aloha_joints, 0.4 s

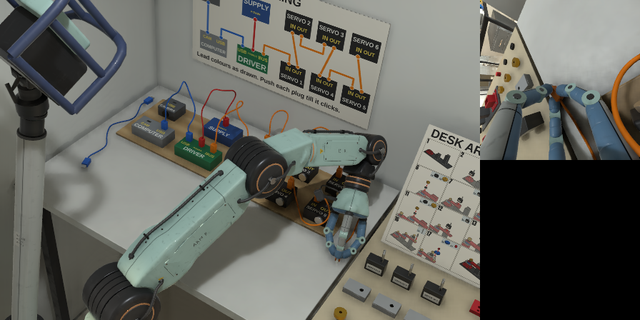R joints 20 42 57 -21 106 -36, 433 -261 8, -69 -19 -70, 67 19 -71, 14, tips 0 -22 148, 10 -4 144, -11 -4 144. Torso joints 55. Base. Camera -607 -607 1152, 66 40 -64, 56 -83 5
[0.349, 0.737, 0.994, -0.371, 1.846, -0.623, 0.10, 0.000, -0.022, 0.148, 0.010, -0.004, 0.144, -0.011, -0.004, 0.144, 0.055, 0.000, 0.000, 0.000]

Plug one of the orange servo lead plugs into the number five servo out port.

[0.349, 0.741, 0.994, -0.369, 1.842, -0.623, 0.00, 0.000, -0.009, 0.145, 0.000, 0.001, 0.142, -0.002, 0.002, 0.142, 0.055, 0.000, 0.000, 0.000]
